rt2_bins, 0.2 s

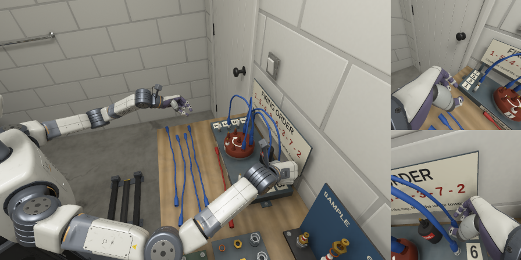R 770 -523 937, 54 49 -68, 68 -73 1, 15, tips 15 26 124, 16 68 125, 6 44 74, -10 40 66, -22 39 60. L 718 -57 981, 31 -70 -64, -92 -40 0, 14, tips 15 -26 124, 15 -67 126, 7 -43 74, -10 -40 66, -21 -39 60. Base. Camera 254 -715 1580, 45 60 -67, 74 -67 -10

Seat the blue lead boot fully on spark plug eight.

0 128 128 128 128 128 128 230 127 132 128 128 125 128 128 128 128 128 128 128 128 128 128 128 128 128 128 128 128 218 128 128 128 128 128 128 128 128 128 128 128 128 128 128 128 128 128 128
